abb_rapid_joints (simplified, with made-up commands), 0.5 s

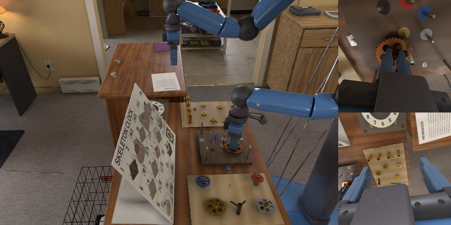R joints 4 34 81 0 -115 -4, 614 -254 275, 0 0 -100, 0 -100 0, 94. L joints -24 -2 89 0 -88 2, 392 75 46, 0 0 -100, -38 -92 0, 11. Torso joints 818. Base. Camera 644 834 752, 0 -81 -58, -100 2 -2
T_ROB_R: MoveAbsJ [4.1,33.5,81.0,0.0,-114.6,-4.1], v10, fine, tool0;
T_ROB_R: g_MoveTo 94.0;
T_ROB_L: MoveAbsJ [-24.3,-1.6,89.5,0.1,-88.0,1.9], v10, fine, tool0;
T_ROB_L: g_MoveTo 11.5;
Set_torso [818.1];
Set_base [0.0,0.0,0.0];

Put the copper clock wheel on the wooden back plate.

T_ROB_R: MoveAbsJ [4.1,33.5,81.0,0.0,-114.5,-4.1], v10, fine, tool0;
T_ROB_L: MoveAbsJ [-24.2,-1.5,88.4,0.1,-87.0,1.9], v10, fine, tool0;
T_ROB_L: g_MoveTo 26.5;
Set_base [0.1,-0.1,0.0];
